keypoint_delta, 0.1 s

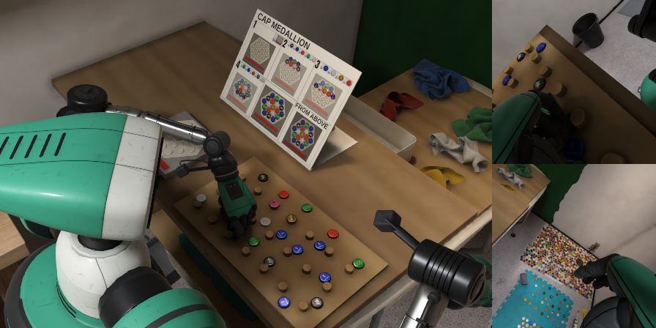R 297 688 410, 0 100 0, 82 0 57, 96, tips 15 -12 123, 21 106 124, 4 106 125, -13 107 122, -28 104 102. L -31 1049 843, -1 100 2, -48 -2 88, 22, tips 17 -21 106, 17 -72 107, 6 -44 75, -10 -40 66, -22 -39 60. Base. Camera 1914, 0 70 71, 100 0 0

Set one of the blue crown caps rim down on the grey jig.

R500500500 L500501500502501496497501506t500497500i500504501m500500500r500500500l500500500 B500500500
